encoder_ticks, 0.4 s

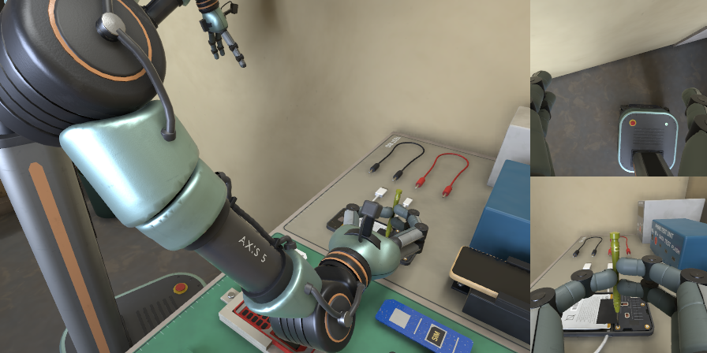R joints -37 43 67 11 63 117, 328 -488 79, 95 30 -1, 30 -95 2, 0, tips 0 -10 130, 12 6 131, -12 6 131. L joints -4 2 129 1 -103 91, 439 242 161, 37 0 -93, 0 -100 0, 126, tips 0 75 145, 12 -74 147, -12 -74 147. Torso joints 794. Base. Camera -75 -741 398, 47 72 -51, 84 -55 0
1622,2536,2809,2172,2766,3380,0,0,-10,130,12,6,131,-12,6,131,2000,2066,3519,2063,873,3083,126,0,75,145,12,-74,147,-12,-74,147,794,0,0,2048

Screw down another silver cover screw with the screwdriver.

1550,2468,2966,2451,2627,3111,0,0,6,122,12,-12,116,-12,-13,112,2001,2064,3518,2061,873,3081,126,0,75,145,12,-74,147,-12,-74,147,794,0,0,2048
